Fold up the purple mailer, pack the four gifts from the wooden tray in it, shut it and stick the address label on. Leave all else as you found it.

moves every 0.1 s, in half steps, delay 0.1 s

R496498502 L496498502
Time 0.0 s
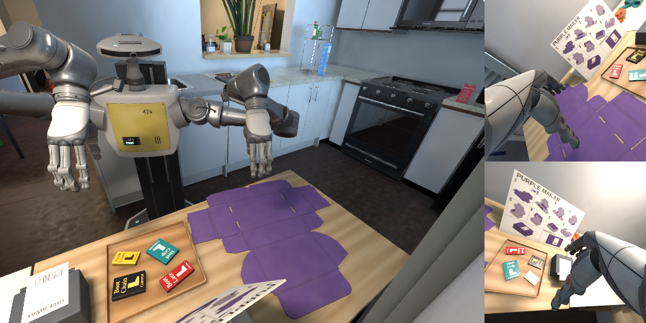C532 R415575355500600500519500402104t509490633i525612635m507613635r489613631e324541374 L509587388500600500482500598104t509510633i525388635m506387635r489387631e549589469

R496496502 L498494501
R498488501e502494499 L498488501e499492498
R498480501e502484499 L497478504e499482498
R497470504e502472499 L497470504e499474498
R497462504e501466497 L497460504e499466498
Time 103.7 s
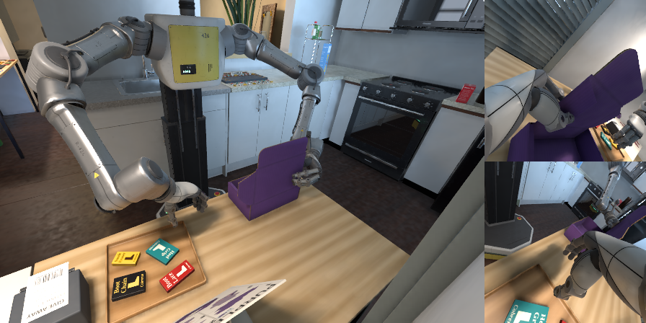C532 R459626369501600501560498580073t512508634i525599635m507596636r489594632e389531391 L552616410416518449448500585004t515471634i524452634m505451634r489449632e581553525

R420514418498474501500i500497500 Lt502471490
R440510439496480502500i500497500 Lt502471490
R472504472i500497500 Lt502471490m500510494
Lt502471490
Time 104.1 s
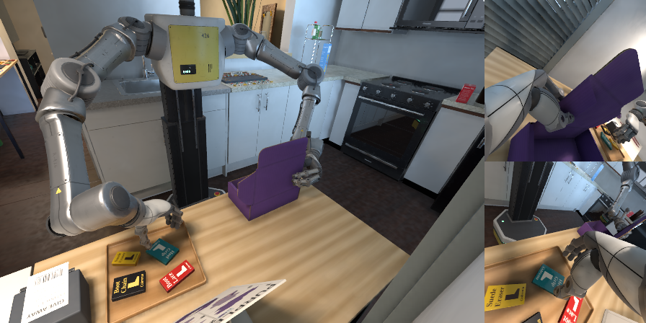C532 R445628354502600501547498588070t512508634i525595635m507593636r489594632e394539392 L552616410416518449448500585004t515471634i524452634m505451634r489449632e581553525

R499498503499500503500 Lt501471490
R500498504 Lt501471490
Lt501471490
Lt501471490
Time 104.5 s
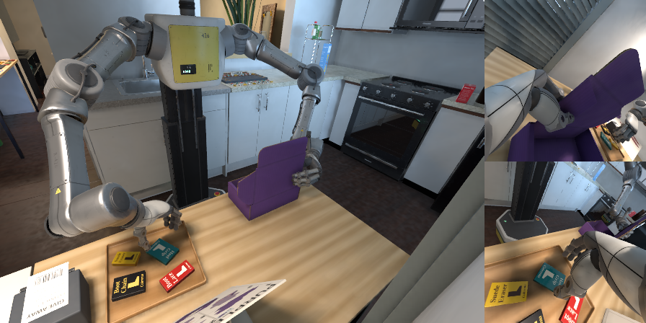C532 R445628354500600501547499588069t512509634i525594635m507593636r489594632e395539393 L552616410416518449448500585004t515471634i524452634m507451634r489449632e581553525

Lt501471490
Lt501471490
R498496505 Lt501471490
Lt501471490
R498496505 Lt501471490
Lt501471490m498511493
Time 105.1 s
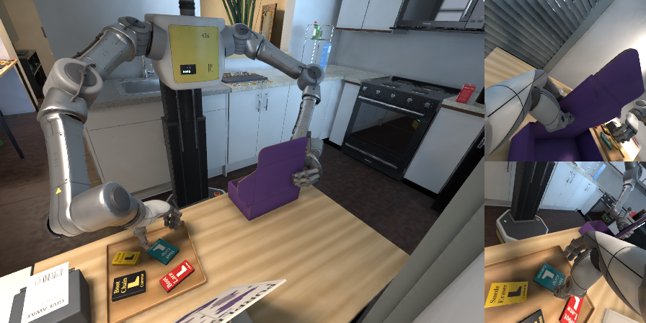C532 R445628354500600500547500588069t512509634i525594635m507593636r489594632e395539392 L552616410416518449448500585004t515471634i524452634m507451634r489449632e581553525

Lt501471490
R497502504 Lt501471490
R497524506 Lt501471490
R496546509498502501500 Lt501471490
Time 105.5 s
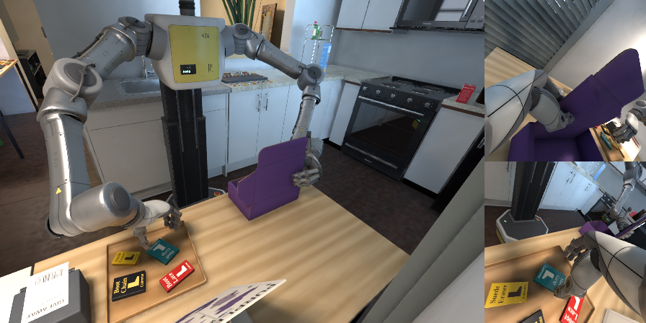C532 R445629354500600500547500588069t512509634i525594635m507593636r489594632e394539392 L552616410416518449448500585004t515471634i524452634m507451634r489449632e581553525

R498562508 Lt501471490
R498562505 Lt501472491
R500552504 Lt501472491
R500534504 Lt501471491
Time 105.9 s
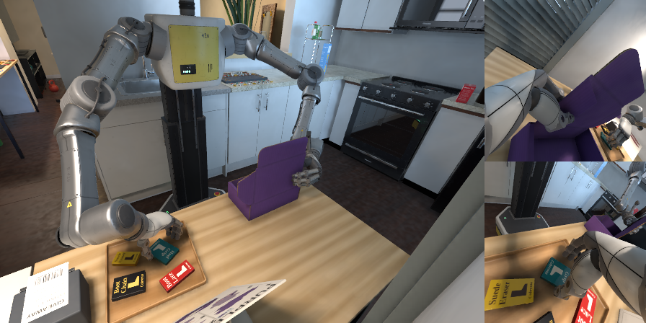C532 R444641355500600500548500588069t512509634i525594635m507593636r489594632e399549395 L552616410416518449448500585004t515471634i524452634m507451634r489449632e581553525

R500516504 Lt501471490
Lt502471490
Lt502471490
Lt502471490m498511492
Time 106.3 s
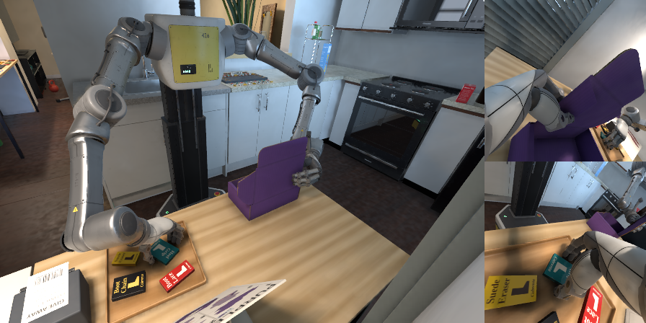C532 R444645355500600500548500588069t512509634i525594635m507593635r489594632e403555398 L552616411416518449448500585004t515471634i524452634m507451634r489449632e581553525

Ri500498500m500498500r500498500 Lt502471490
Rt501503500i500495500m500495500r500495500 Lt502471490
Ri500495500 Lt502471490
Rt501504500i500495500m500495500r500495500 Lt502471490
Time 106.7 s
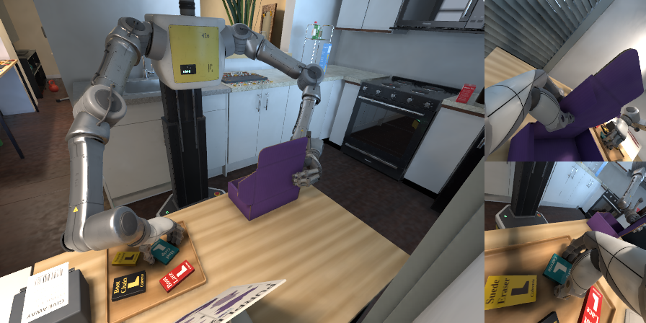C532 R445645355500600500548500588065t512510634i525590635m507591635r489591632e403555398 L552616410416518449448500585004t515471634i524452634m507451633r489449632e581553524

Rt501504500i500495500m500495500r500495500 Lt502471490m498512492
Rt501504500i500495500m500495500r500495500 Lt501471490
Rt501504500i500495500m500495500r500495500 Lt501471490
Rt501504500i500495500m500495500r500495500 Lt501471490
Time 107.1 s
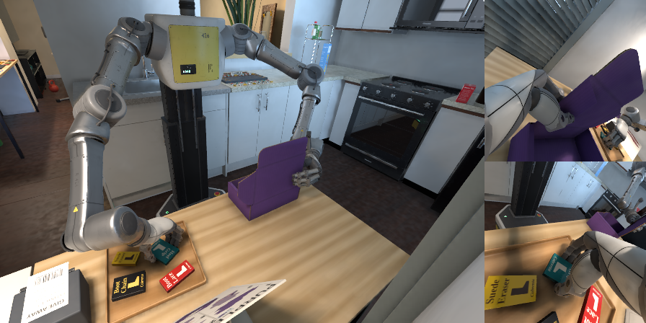C532 R445645355500600500548500588055t513514634i525584635m507586635r489585632e403555398 L552616410416518449448500585004t515471634i524452634m507451633r489449632e581553524

Rt500499500i499500500m500495500r500495500 Lt501471490
Ri500501500m500495500r500500499 Lt501471490
Rt500507499i500496499m500499499r500499499 Lt501471490
Rt502521497i499489498m500497499r500498499 Lt501471490
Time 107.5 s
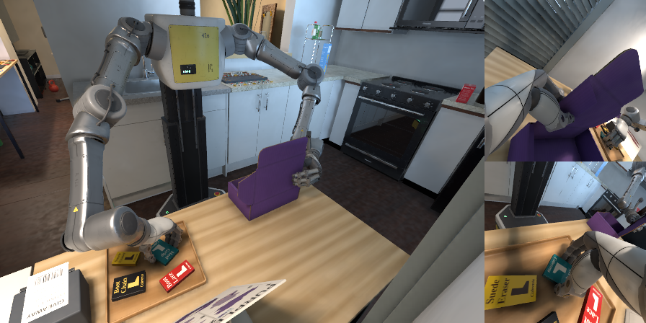C532 R445645355500600500548500588054t512513634i525584635m507582635r489582631e403555398 L552616410416518449448500585004t515471634i524452634m507451633r489449632e581553524

Rt503532494i499483497m500493498r500497500 Lt501471490
Rt503533493i499483497m500491498r500496500 Lt501471490
Rt503532493i499481497m500490498 Lt501471490
Rt502532492i498481496m499489498r500495499 Lt501471490i495514493
Rt502532492 Lt501471490
Rt502532493r500495499 Lt501472491
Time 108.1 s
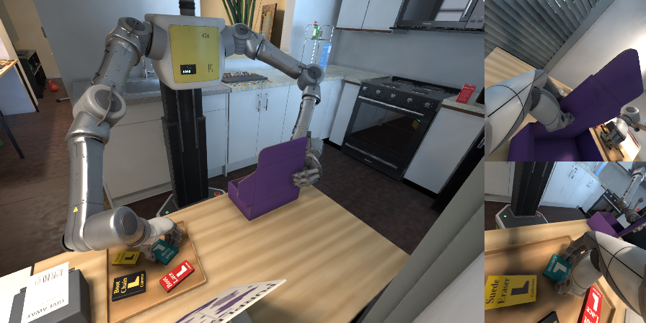C532 R445645355500600500548500588049t513517634i525581635m507582635r489582631e403555398 L552616410416518449448500585004t515471634i524452634m507451633r489449632e581553524

Rt502532492m500490497 Lt502471490
Rt502532492 Lt502471490
Rt502532492 Lt502471490
R497498506t502532492 Lt502471490
Rt502532492 Lt502471491
Rt502532492 Lt502471491
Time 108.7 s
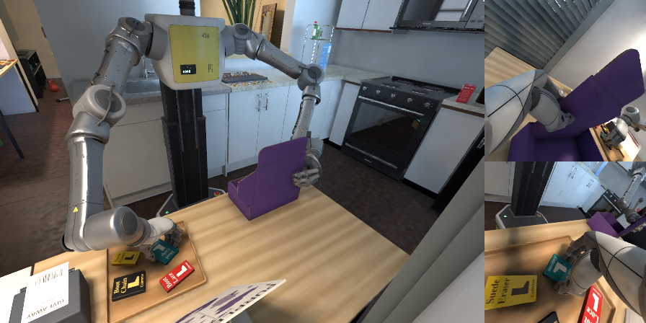C532 R444645355500600500548500588049t513517634i525581635m507581635r489581631e403555398 L552616410416518449448500585004t515471634i525452634m507451633r489449632e581553524

Rt502532492 Lt502471491m498513492
Rt502532492 Lt502471490
Rt502532492m500491498 Lt502471490
R497480506t502532492 Lt502471490m498513491
R497454506t502532492 Lt502471490
R507420512499506498500t502532492 Lt502471490
R522398529500516500500t502532492e439396471 Lt502471490
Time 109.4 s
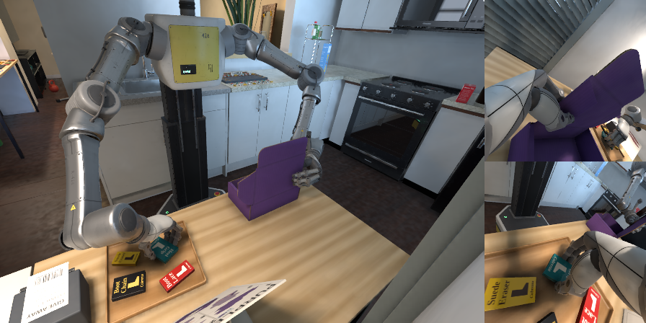C532 R444641355500600500548500588049t513517634i525581635m507582635r489581631e399550396 L552616410416518449448500585004t515471634i525452633m506452634r489449632e581553524

R543406552500524500500t502532492e444402480 Lt502471490
R565436574502528499500t502532492e463434490 Lt502471490
R580464591504530498500t501532492e480462497 Lt502471490
R587480594501530497500t501532492e496474497 Lt502471490
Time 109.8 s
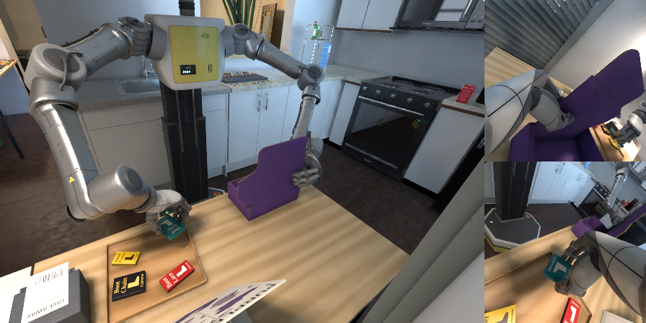C532 R452625364499600499560501580048t513517634i525581635m507582635r489581631e387530391 L551616411416518449448500585004t515471634i525452633m507452634r489449632e581553525

R590486597501528497500t501532492 Lt502471490i495513493
R588488598501528497500t501532492 Lt502471490
R589486600501528497500t501532492 Lt502471490
R588486598501528497500t501532492 Lt502471490
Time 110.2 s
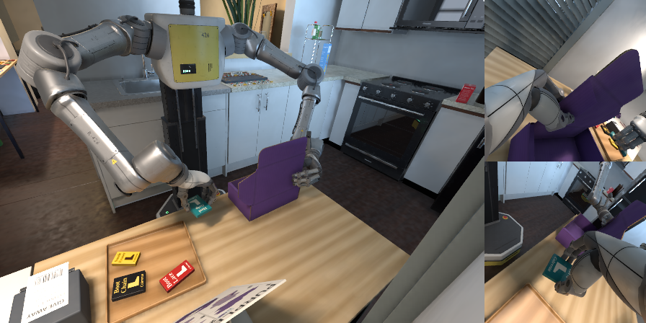C532 R470622383499600499575501567048t513517634i525581635m507582635r489581631e387525391 L552616410416518449448500585004t515471634i524452634m507452634r489449632e581552524

R593488593501522497500t501532492 Lt502471490
R602494584502514499500t501532492 Lt502471490
R610496575t501532492 Lt502471490m498513490
R612498570499502498500t501532492 Lt502471490
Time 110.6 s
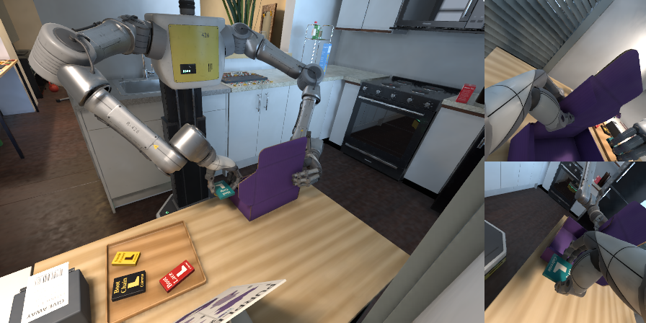C532 R489620401499600500584501554048t513517634i525581635m507582635r489581631e399521390 L552616411416518449448500585004t515471634i524452634m507452634r489449632e581552524

R614496569t501532492 Lt502471490
R611496568t501532492 Lt502471490
R611496568t501532492 Lt502471490
R610496566t501532492 Lt502471490
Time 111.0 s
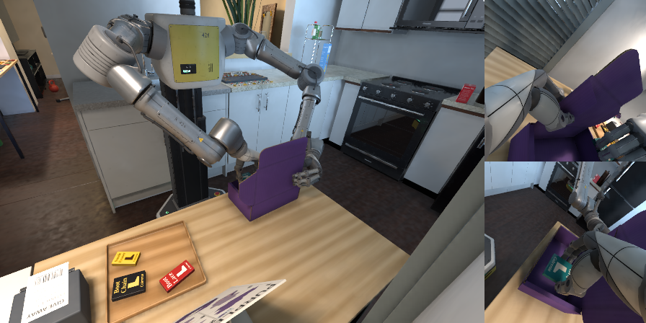C532 R512620415499600500584501554048t513517634i525581635m507582635r489581631e422521393 L552616410416518449448500585004t515471634i524452634m506452633r489449632e581552524

R596510560t501532492 Lt502471490
R576526548t501532492 Lt502471490
R546552530t501532492 Lt502471490
R518570513t501532492 Lt502471490
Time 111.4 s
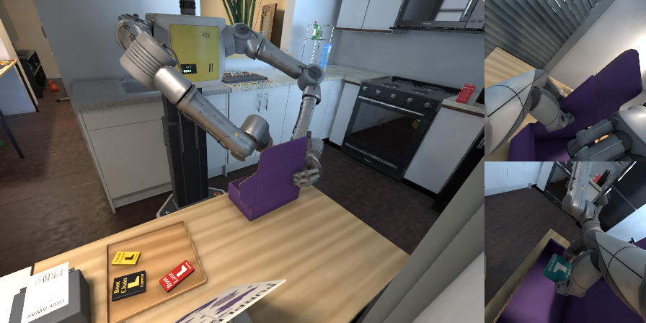C532 R532623427499600500584501554048t513517634i525581635m507582635r489581631e442525401 L552616411416518449448500585004t515471634i524452634m506452633r489449632e581552524

R501580502t500532492 Lt502471490
R495580498t500532492 Lt502471490
R496566500t500532492i499482496 Lt502471490
R496550502t500532492 Lt502471490m498514490
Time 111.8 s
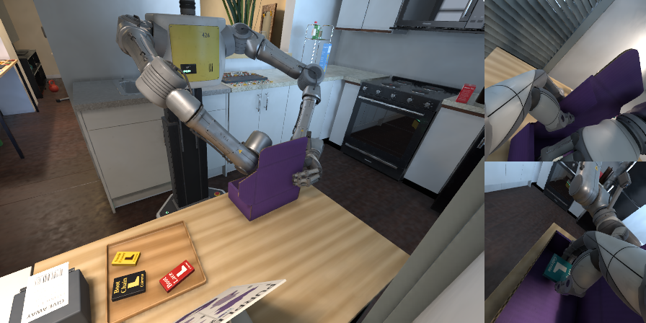C532 R535638428500600500584500554048t513517634i525581635m507581635r489581631e445539405 L552616411416518449448500585004t515471634i524452634m506451633r489449632e581552524

R498528501t500532492 Lt502472490
Rt500532492 Lt502472491
R496500502t500532492 Lt502472491
Rt500532492 Lt502472491
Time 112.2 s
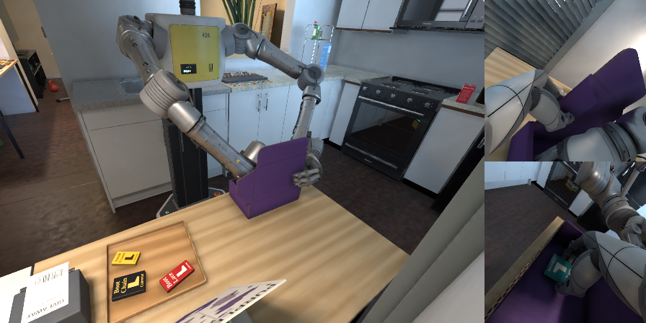C532 R535645428500600500584500553048t513517634i525581635m507581635r489581631e445546408 L552616411416518449448500585004t515471634i524452634m506451633r489448632e581552524

Rt500531493i499483496 Lt502472491
Rt500515498i499492499m500496499r500498500 Lt502472491
Rt500500499i499500500m500500501r500501500 Lt502472491
Rt500499500i500501500m500501500 Lt501472491
Ri500501500r500501500 Lt501472491
Rt500501500i500501500m500502500r500501500 Lt501472491
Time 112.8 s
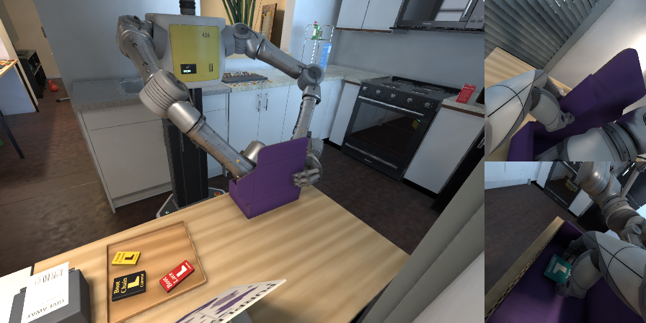C532 R535645428500600500585500553052t512513634i525582635m507581635r489582631e445546407 L552616411416518449448500586004t515471634i524452634m506451633r489448632e581552524

Rt500501500i500502500m500503500r500502500 Lt501472491
Rt500498500i500506500m500507500r500506500 Lt501472491
Rt499495500i500511500m500512500r500509500 Lt501472491
Rt499492500i500516500m500517500r500511500 Lt501472491
Rt499495500i500515500m500517500 Lt501472491m498515490
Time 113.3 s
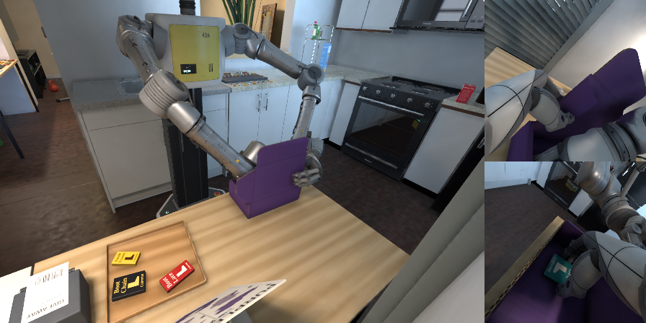C532 R535645428500600500585500553059t512511634i525586635m507585635r489588631e444546407 L552616411416518449448500586004t515471634i524452634m506451633r489448632e581552524

Rt500499500i500511499m500514500 Lt501472491
Rm500511500 Lt501472491
Ri500498500m500510500 Lt501472491
Ri500494501m500508500 Lt501472491
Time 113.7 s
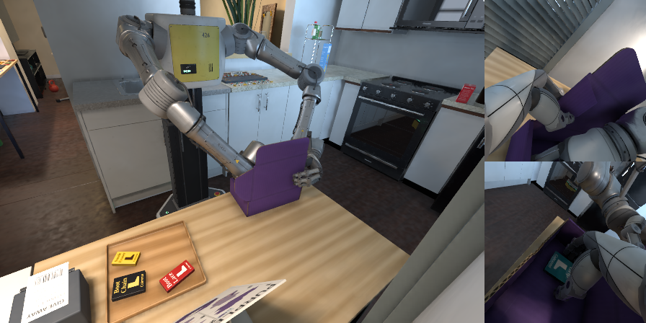C532 R535645428501600500585500553076t511507634i525602635m506596635r489595631e444546407 L552616411416518449448500586004t515471634i524451634m506451634r489448632e581552524

R497486504i500494501 Lt501472491m498515489
R497464504i500496500 Lt501472491
R499430503i500498500m500503500 Lt501472491
R500400500m500501500 Lt501473491
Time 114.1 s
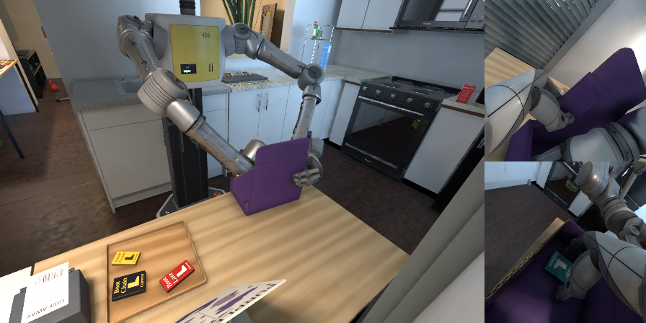C532 R535642428501600500585500553075t511507634i525595635m506601635r489595631e444543406 L552616411416518449448500586004t515471634i525451634m506451634r489448632e581552524

R479396491m500499500 Lt501473491i495515492
R447412476501500502500m500498500 Lt501473491
R417444458m500495500 Lt501472491
R400472444m500495500 Lt501472491i496514493m498514490
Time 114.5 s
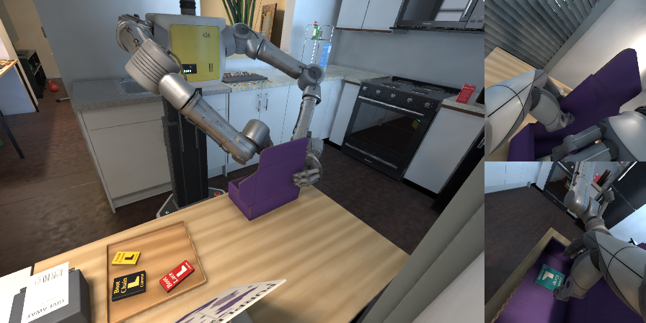C532 R531624427500600499585500553074t511507634i525595635m506600635r489595631e440525400 L552616411416517449448500586004t515471634i524452634m506452633r489448632e581552524

R391492436m500496500 Lt501472491
R388496435 Lt501472491i496514493
R391496436 Lt501472491
R392498438 Lt501472491
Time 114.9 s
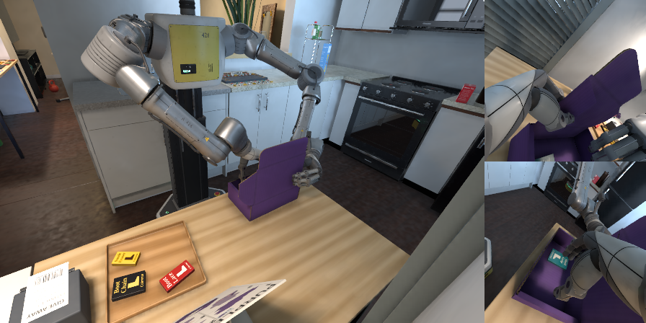C532 R511621415501600499585500553072t511507634i525595635m506595635r489595631e420521392 L552616410416518449448500585004t515471634i523452634m506452633r489448632e581552524

R391498436 Lt501472490
R392498438 Lt501472490
R400500431501516502500 Lt501472490
R418504426501540502500 Lt501472490
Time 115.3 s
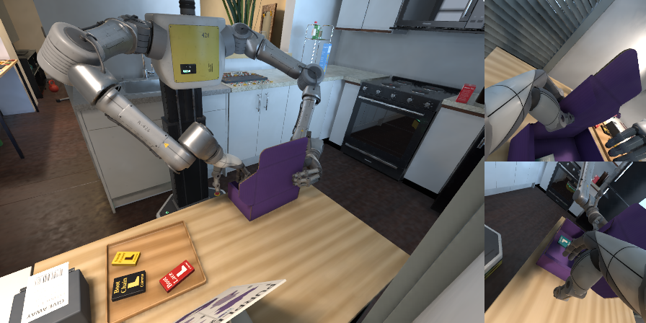C532 R489620401501600499585500553072t511507634i525595635m506595635r489595631e399521390 L552616411416518449448500585004t515471634i524452634m506452633r489448632e581552524

R432506419500556500500 Lt501472491i496513493
R436508418500562500500 Lt501472491
R436508418500564500500 Lt501472491
R436506418498564501500 Lt501471491
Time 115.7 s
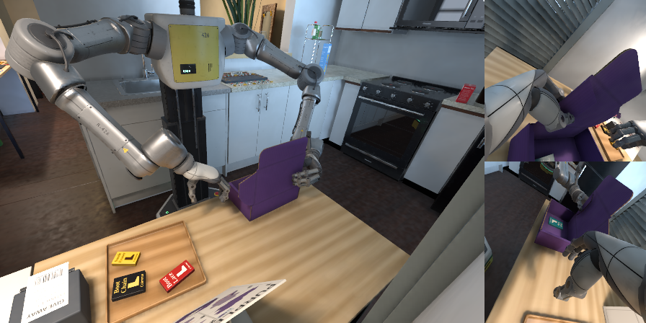C532 R474622385500600500598500522072t511507634i525595635m506595635r489595631e382520391 L552616410416518449448500585004t515471634i524452633m506452633r489448632e581552524

R436506418498562501500 Lt501471491
R436506418498562501500 Lt501471491
R436506418497564499500 Lt501471491
R436506418497564499500 Lt501471490
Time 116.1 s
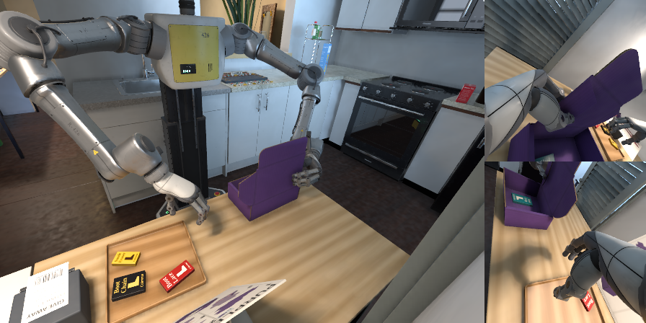C532 R461623368500600501598500478072t511507634i525595635m506595635r489595631e374517393 L552616410416518449448500585004t515472634i525452633m506452633r489448632e581552524

R436506418498562501500 Lt501471490
R436506418498562501500 Lt501471490
R438504418498564501500e522482495 Lt501471490
R438506418498564501500e532486492 Lt501472490
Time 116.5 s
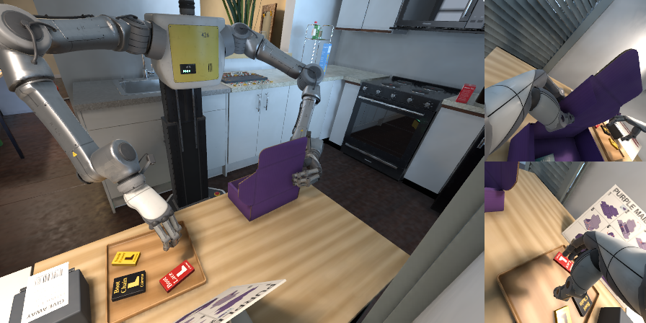C532 R448625351500600501579500438072t511507634i525595635m506595635r489595631e371514393 L552616410416518449448500585004t515471634i525452633m506452633r489448632e581552524

R440504417498562501500e530490493 Lt501472490
R438504418496562502500e526504493 Lt501472491
R452502440496548502500 Lt501472491
R476500472 Lt501472491
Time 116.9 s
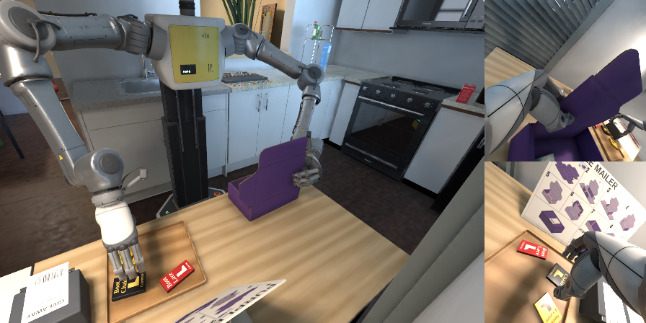C532 R435627334501600501544500410072t511507634i525595635m506595635r489595631e374512393 L552616410416518449448500585004t515471634i525452633m506452633r489448632e581552524

R495498496498506501500 Lt501471491
Lt501471491
Lt501471491
R501498502498500501500 Lt501471491
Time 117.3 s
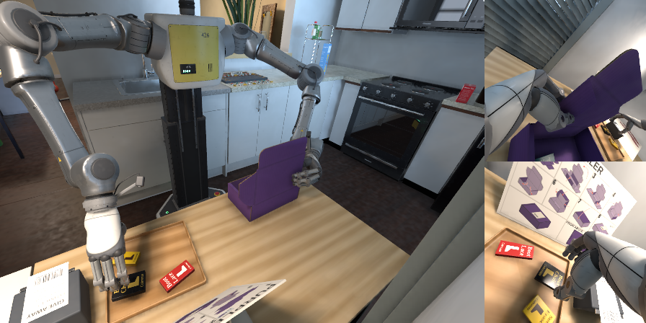C532 R432627330501600500534500406072t511507634i525595635m506595635r489595631e375512392 L551616410416518449448500585004t515472634i525452633m506452633r489448632e581552524

Lt501471491
Rr500499500 Lt501471491
R504514503m500499500 Lt501471490
R509542500e512552498 Lt501471490
